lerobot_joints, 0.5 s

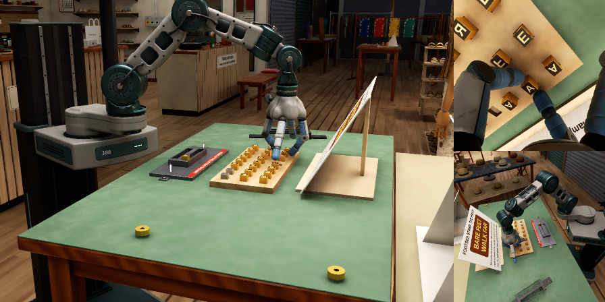R joints -10 -34 37 84 0 59 18, 549 342 37, 0 0 -100, 90 44 0, 23, tips 0 -22 156, 123 0 139, 0 20 156, -123 0 139. Torso joints 577. Base. Camera 1358 -717 400, -68 69 -27, 71 70 0
{"j1.pos": -10.0, "j2.pos": -33.8, "j3.pos": 37.1, "j4.pos": 84.0, "j5.pos": -0.1, "j6.pos": 58.8, "j7.pos": 17.8, "grip.pos": 14, "thumb_x.pos": 0.0, "thumb_y.pos": -21.7, "thumb_z.pos": 156.4, "index_x.pos": 122.9, "index_y.pos": 0.0, "index_z.pos": 139.2, "middle_x.pos": 0.0, "middle_y.pos": 20.4, "middle_z.pos": 156.3, "ring_x.pos": -122.9, "ring_y.pos": 0.0, "ring_z.pos": 139.2, "t1.pos": 577.0, "forward.pos": 0.0, "left.pos": 0.0, "turn_left.pos": 0.0}

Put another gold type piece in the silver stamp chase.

{"j1.pos": -9.9, "j2.pos": -33.8, "j3.pos": 37.5, "j4.pos": 84.1, "j5.pos": -0.1, "j6.pos": 58.2, "j7.pos": 17.8, "grip.pos": 0, "thumb_x.pos": 0.0, "thumb_y.pos": -14.0, "thumb_z.pos": 157.5, "index_x.pos": 123.9, "index_y.pos": 0.0, "index_z.pos": 138.2, "middle_x.pos": 0.0, "middle_y.pos": 13.3, "middle_z.pos": 157.5, "ring_x.pos": -124.0, "ring_y.pos": 0.0, "ring_z.pos": 138.1, "t1.pos": 577.0, "forward.pos": 0.1, "left.pos": 0.0, "turn_left.pos": 0.0}
